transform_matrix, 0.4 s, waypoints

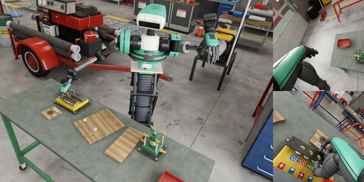R 272 -656 80, 3 4 -100, 83 -56 0, 17, tips 17 25 107, 18 69 108, 6 45 63, -10 43 56, -22 42 51. L 537 288 643, 0 0 -100, -99 -12 0, 96, tips 15 12 123, 21 -106 124, 4 -106 125, -13 -107 122, -28 -104 102. Base. Camera 1637 -149 1103, -83 4 -55, 0 100 7
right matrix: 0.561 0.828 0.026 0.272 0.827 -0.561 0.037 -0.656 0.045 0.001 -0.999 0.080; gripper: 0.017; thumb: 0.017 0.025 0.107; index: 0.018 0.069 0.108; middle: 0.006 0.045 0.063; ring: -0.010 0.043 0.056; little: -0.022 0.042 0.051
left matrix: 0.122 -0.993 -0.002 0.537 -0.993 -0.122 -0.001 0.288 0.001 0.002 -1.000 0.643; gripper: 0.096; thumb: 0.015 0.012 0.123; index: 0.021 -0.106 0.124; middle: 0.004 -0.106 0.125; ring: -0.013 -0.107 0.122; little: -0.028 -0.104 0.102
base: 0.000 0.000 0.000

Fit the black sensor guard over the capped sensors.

right matrix: 0.561 0.827 0.034 0.272 0.827 -0.561 0.033 -0.656 0.046 0.009 -0.999 0.072; gripper: 0.002; thumb: 0.018 0.033 0.104; index: 0.019 0.061 0.105; middle: 0.006 0.045 0.064; ring: -0.010 0.043 0.057; little: -0.022 0.042 0.052
